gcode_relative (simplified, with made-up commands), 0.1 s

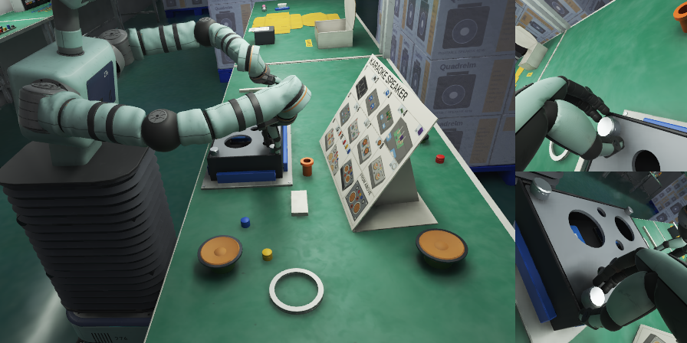R 616 -137 98, 0 1 -100, -42 91 1, 32, tips 13 17 105, 18 61 105, 3 61 105. L 620 143 99, 1 0 -100, -57 -82 0, 31, tips 13 -18 104, 18 -61 105, 3 -62 105. Base. Camera 672 -1043 612, -10 83 -54, 99 5 -9

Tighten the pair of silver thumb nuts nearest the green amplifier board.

T1 G91 G1 X-0.2 Y1.0 Z0.9 A0.2 B-0.2 C0.6 S31.8
T2 G91 G1 X-0.3 Y-0.3 Z0.5 A0.0 B0.0 C0.0 S31.5
